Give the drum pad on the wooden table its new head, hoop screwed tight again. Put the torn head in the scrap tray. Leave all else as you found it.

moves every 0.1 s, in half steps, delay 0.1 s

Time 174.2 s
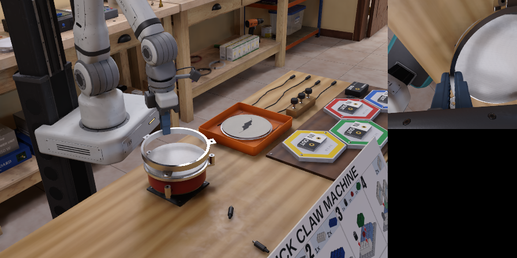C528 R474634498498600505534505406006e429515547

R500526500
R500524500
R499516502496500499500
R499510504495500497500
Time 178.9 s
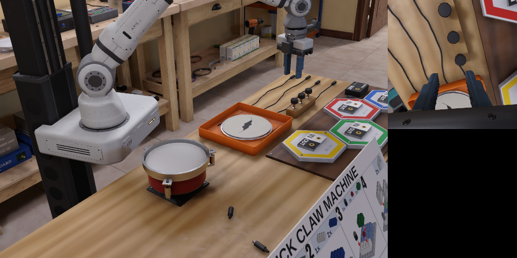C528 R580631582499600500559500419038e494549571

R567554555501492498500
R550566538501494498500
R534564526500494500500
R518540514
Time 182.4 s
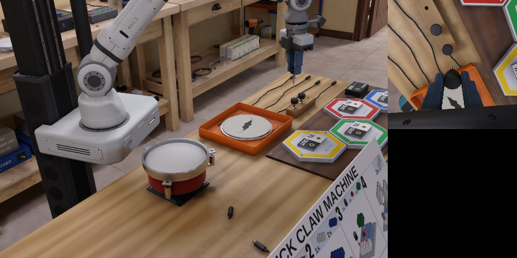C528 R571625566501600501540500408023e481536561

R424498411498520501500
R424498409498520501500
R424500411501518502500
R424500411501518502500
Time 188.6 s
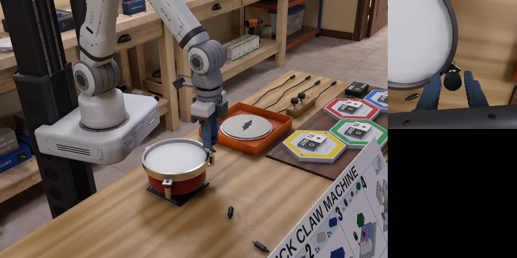C528 R504638487501600500548500588032e448521534

R500500500500410500500
R500500500498388501500
R500500500498384501500
R500500500500382500500
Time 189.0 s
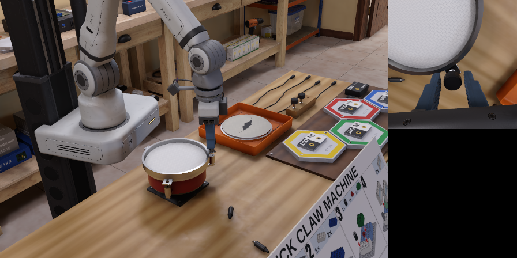C528 R504638487501600500488500599032e448522534

R500498500500382500500
R500498500499382498500
R501500502499382498500
R498500501498382501500
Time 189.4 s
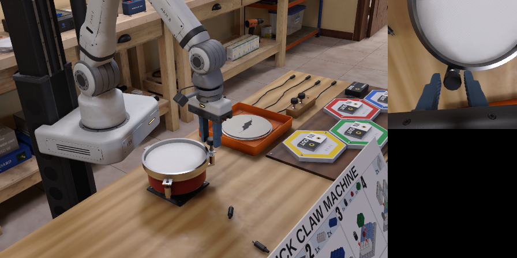C528 R504638487501600500418501558032e448521534

R500500500498382501500
R500500500498382501500
R500500500500382500500
R500500500500382500500
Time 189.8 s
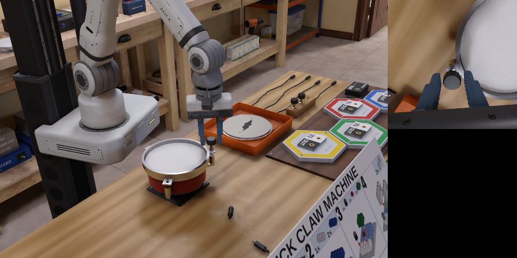C528 R504638487501600500403501478032e448521534

R500498500500382500500
R500500500498382501500
R500500500498382501500
R500500500498382501500
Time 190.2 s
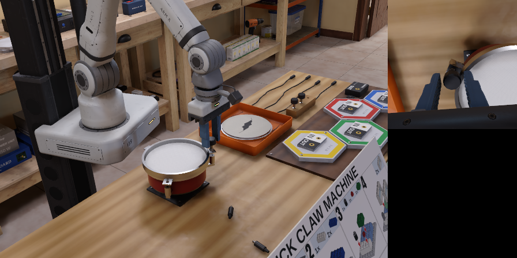C528 R504638487501600500451501413032e448521534

R500498500498382501500
R500498500500382500500
R498500501500382500500
R498500501500382500500
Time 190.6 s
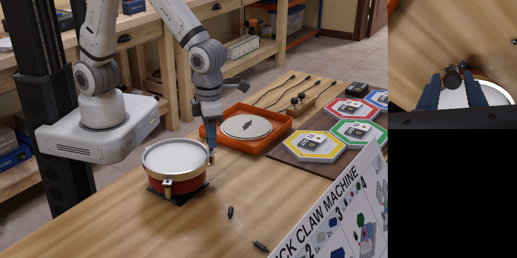C528 R504638487501600500532500405032e448521534

R500500500498382499500
R500498500498382499500
R500500500498382501500
R500500500498382501500
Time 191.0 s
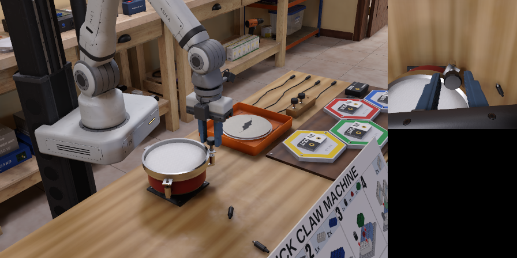C528 R504638487501600500592499460032e448521534

R500500500500384500500
R500498500500384500500
R500498500500390500500
R500500500498428501500
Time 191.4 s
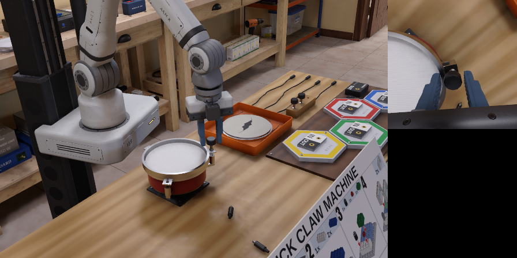C528 R504638487501600500591499541032e448521534

R500500500500470500500
R500500500
R500500500500500500467
hold
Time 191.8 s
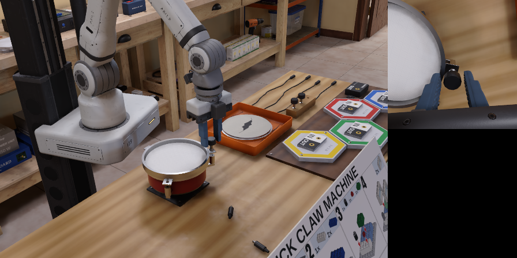C528 R504638487501600500580499560032e448521534

hold
hold
hold
hold
R500500500500548500500
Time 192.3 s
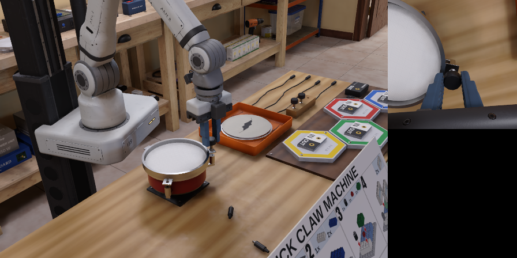C528 R504638487501600500580499560024e448521534

R500500500500594500500
R500500500502616499500
R500500500502616499500
R500500500502618499500
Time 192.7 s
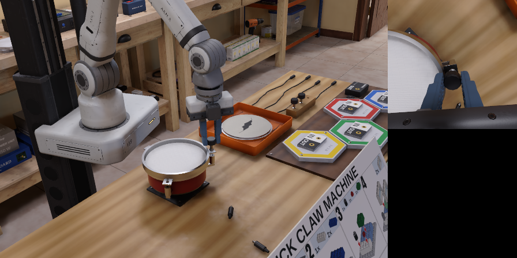C528 R504638487501600500600499502024e448521534

R498500501500618500500
R498500501502618499500
R498500501502618499500
R498500501502618499500
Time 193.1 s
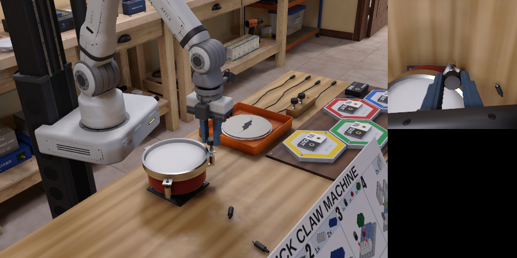C528 R504638487501600500569499427024e448521534

R498500501500618500500
R498500501502618499500
R498500501502618499500
R498500501502618499500
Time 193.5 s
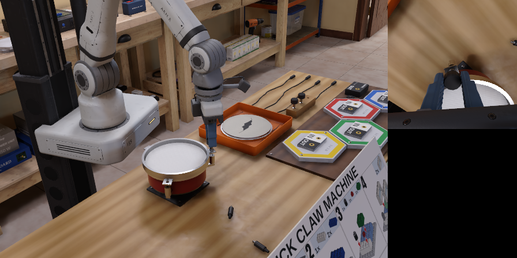C528 R504638487501600500492500400024e448521534

R498500501502618499500
R498500501502618499500
R498498501502618499500
R498498501502618499500
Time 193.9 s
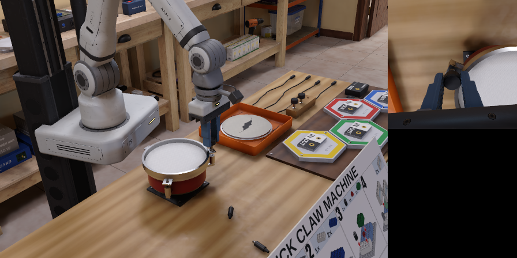C528 R504638487501600499421500439024e448521534

R498498501502618499500
R498498501501618498500
R498498501501618498500
R498498501501618498500
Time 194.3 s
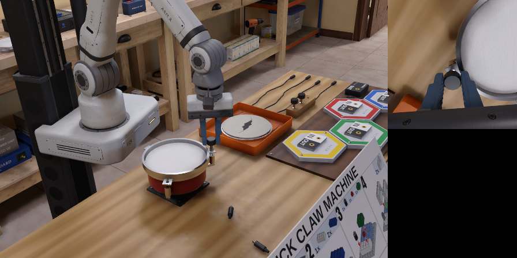C528 R504638487501600499402501518024e448521534

R498498501501618498500
R498498501501618498500
R500498500502618499500
R500498500502618499500
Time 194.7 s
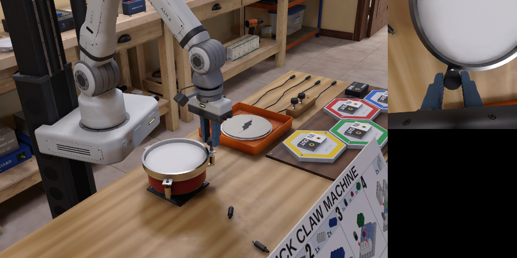C528 R504638487501600500447501585024e448521534

R500498500502618499500
R500498500502618499500
R500498500502610499510
R500498500500572500508
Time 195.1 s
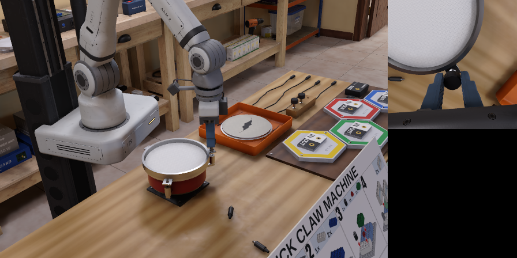C528 R504638487501600500527500596024e448521534

hold
hold
R498500501502492499500
R500500500502454499500
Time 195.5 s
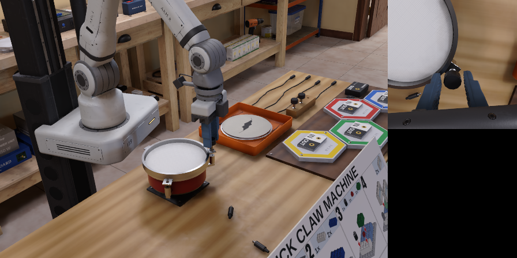C528 R504638487501600500547500588032e448521534

R500500500500412500500
R500500500498388499500
R500500500498382499500
R500500500500382500500
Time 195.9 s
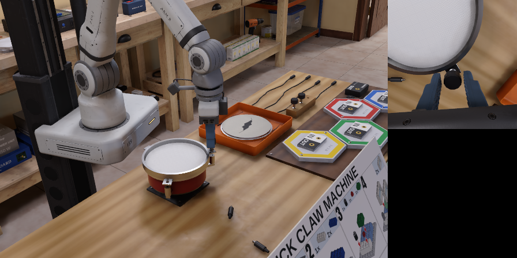C528 R504638487501600500488501599032e448521534

R500500500500382500500
R500500500500382500500
R498498501498382501500
R500500500498382501500
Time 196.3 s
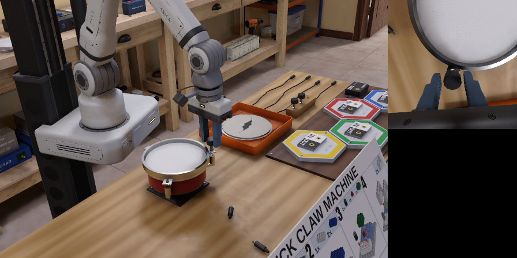C528 R504638487501600500418501557032e448521534

R500500500498382501500
R500500500500382500500
R500500500500382500500
R500500500500382500500
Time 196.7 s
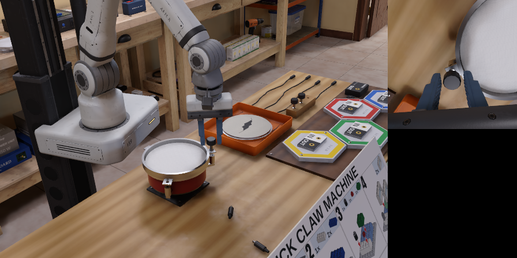C528 R504638487501600500403501477032e448521534

R500500500498382501500
R500498500498382501500
R500500500498382501500
R500500500500382500500
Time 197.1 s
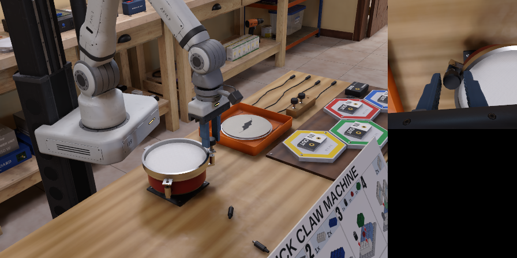C528 R504638487501600500451500413032e448521534

R498500501500382500500
R498498501500382500500
R500500500498382501500
R500500500498382499500
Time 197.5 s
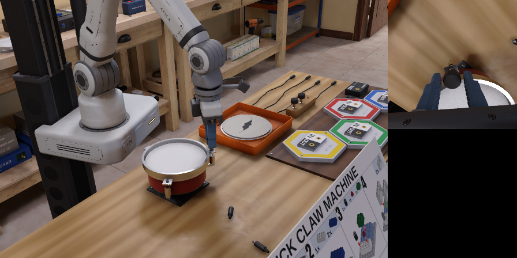C528 R504638487501600500532500405032e448521534

R500500500499382498500
R500498500500384500500
R500500500498384501500
R500500500498382501500
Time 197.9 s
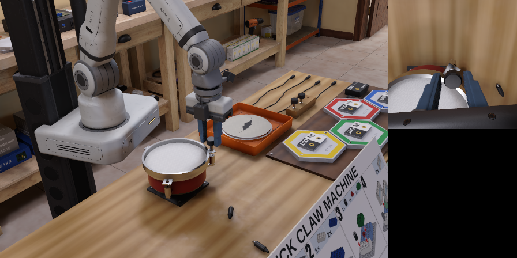C528 R504638487501600500592499460032e448521534

R500500500498382501500
R500500500500382500500
R501500502500390500500
R500498500500428500500
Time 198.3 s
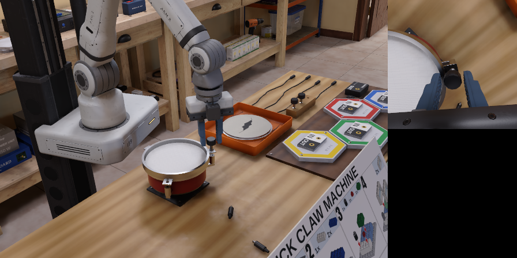C528 R504638487501600500591499541032e448521534

hold
R500500500
R500500500499500498468
hold
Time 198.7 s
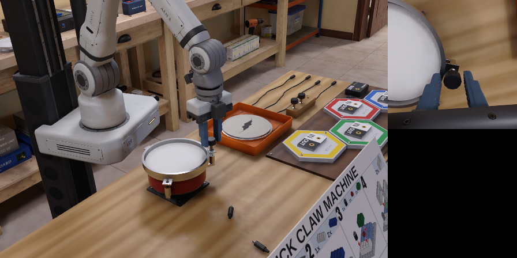C528 R504638487501600500580499560032e448521534

R498500501500500500500
hold
hold
hold
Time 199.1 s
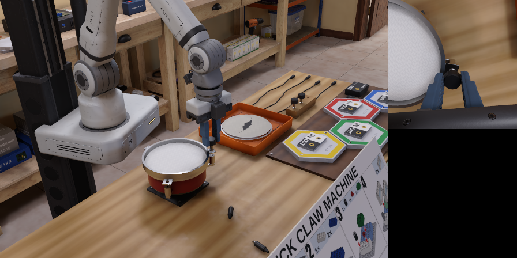C528 R504638487501600500580499560024e448521534

R498500501500546500500
R498500501501594502500
R498500501502616501500
R498500501502618499500
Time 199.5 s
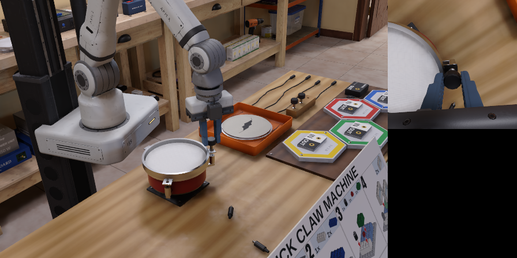C528 R504638487501600500599499513024e448521534

R498500501502618499500
R498500501502618499500
R498500501502618499500
R498500501502618499500
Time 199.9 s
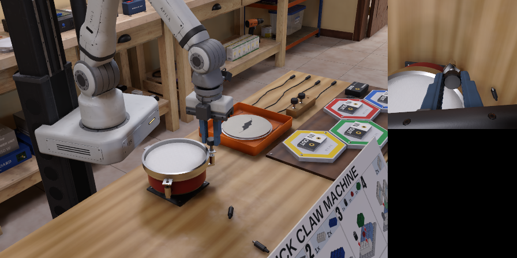C528 R504638487501600500576499435024e448521535

R498500501502618499500
R498500501502618499500
R498500501502618499500
R498500501502618499500
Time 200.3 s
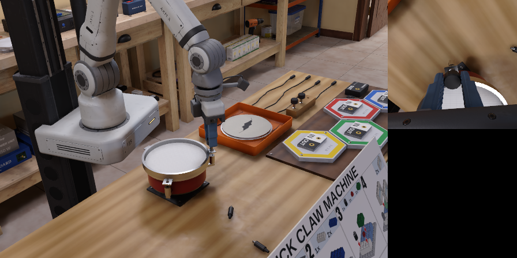C528 R504638487501600499503499400024e448521535

R498502501502618499500
R498502501502618499500
R498502501504618499500
R498502501504618499500
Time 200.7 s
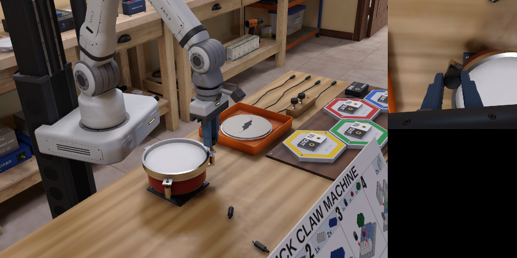C528 R504638487501600499428500431024e448521535

R498502501504618499500
R498502501502618499500
R498502501502618499500
R498502501502618499500
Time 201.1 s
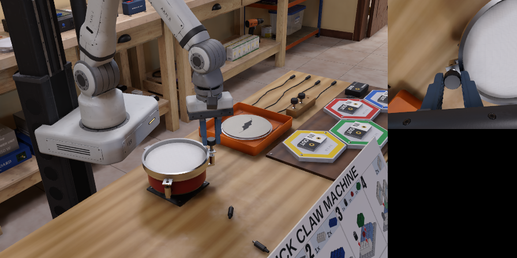C528 R504638487501600499400501507024e448521534

R498502501502618499500
R498502501502618499500
R498502501502618499500
R498502501502618499500
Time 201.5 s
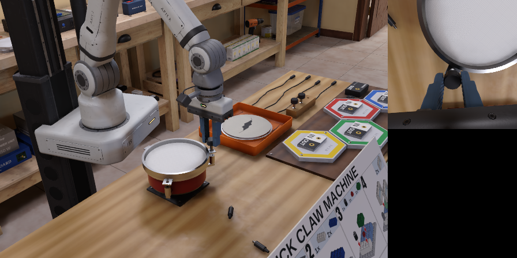C528 R504638487501600500439501579024e448521534

R498502501502618499500
R498502501502618499500
R498502501502618499500
R498502501502612499510
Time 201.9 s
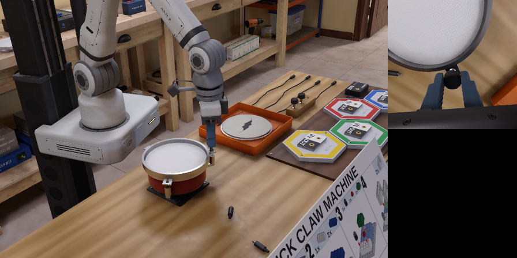C528 R504638487501600500517500598024e448521534

R498502501502572499508
R498502501502530499500
hold
R502498499500492500500
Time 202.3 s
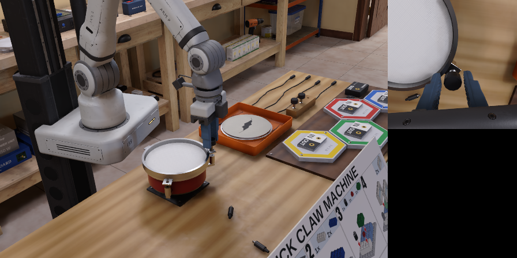C528 R504638487501600500548499588032e448521534

R502498499498452501500
R500500500498410501500
R500500500500388500500
R500500500500384500500
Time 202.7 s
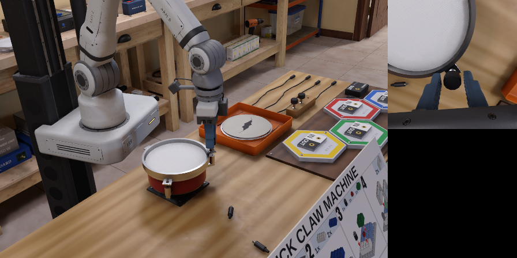C528 R504638487501600500498500600032e448522534

R500500500500382500500
R500500500498382501500
R500498500498382501500
R500498500500382500500
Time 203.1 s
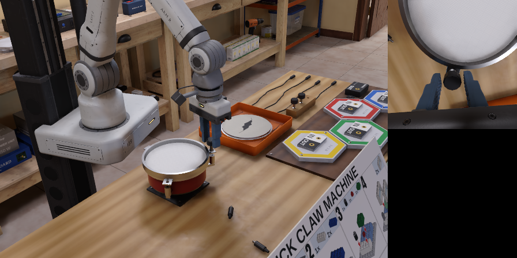C528 R504638487501600500425501566032e448521534

R498500501500382500500
R500500500500382500500
R500500500500382500500
R500500500500382500500
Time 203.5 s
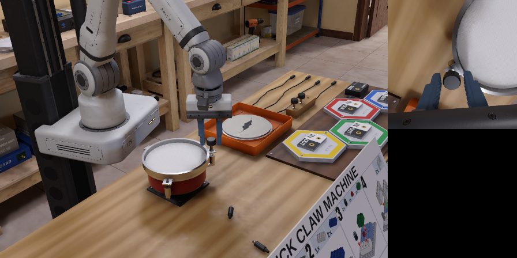C528 R504638487501600500401501488032e448522534

R500500500500382500500
R500500500498382499500
R500500500498382499500
R498500501498382501500
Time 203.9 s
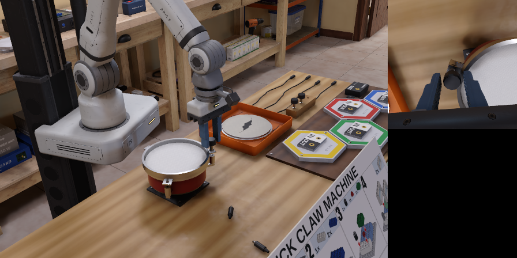C528 R504638487502600500442501418032e448521534

R500500500498382501500
R500500500500382500500
R500498500500382500500
R500498500498382501500
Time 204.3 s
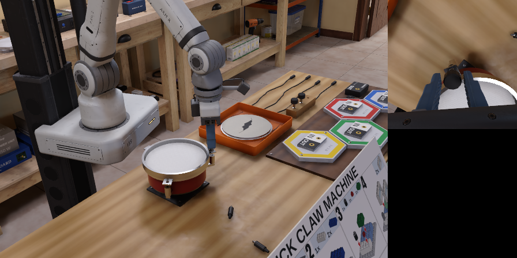C528 R504638487501600500522500402032e448521534

R500500500498382501500
R500500500498382501500
R500500500500384500500
R500500500500384500500
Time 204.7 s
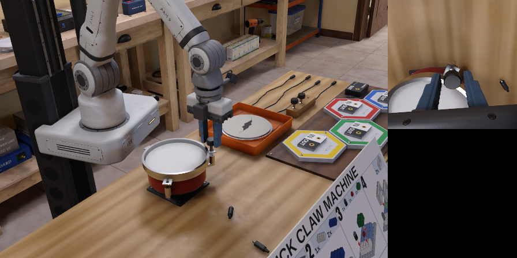C528 R504638487501600500587499451032e448522534

R500500500498382501500
R500500500498382499500
R499498502499382498500
R498500501500390500500
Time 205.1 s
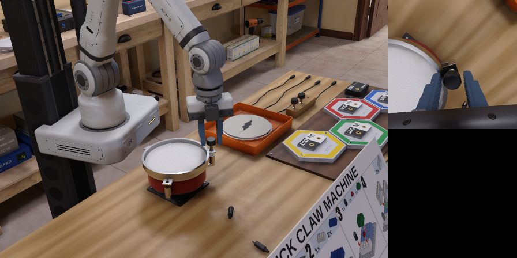C528 R504638487501600500595499531032e448521534

R499500498498428501500
R500500500500470500500
hold
R500500500500500500468
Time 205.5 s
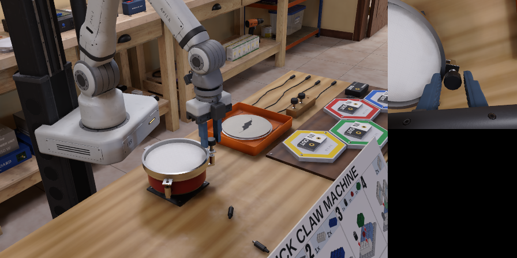C528 R504638487501600500580499560032e448521534

hold
hold
R500500500500502500500
hold
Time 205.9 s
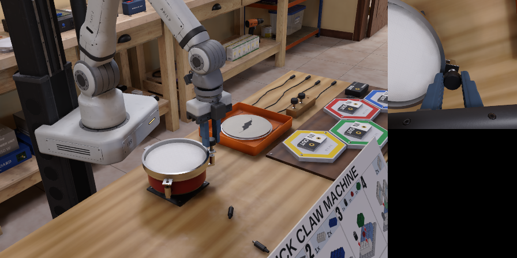C528 R504638487501600500580499560024e448521534

hold
R500500500500546500500
R500500500500592500500
R500500500502616499500
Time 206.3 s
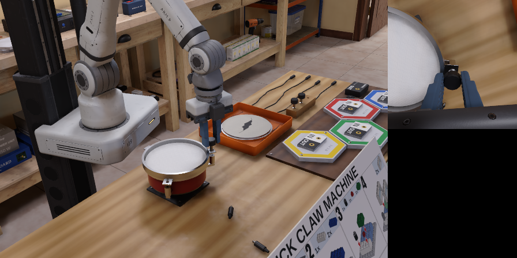C528 R504638487501600500595499532024e448521534

R500500500502618499500
R498500501502618499500
R498500501502618499500
R498500501502618499500
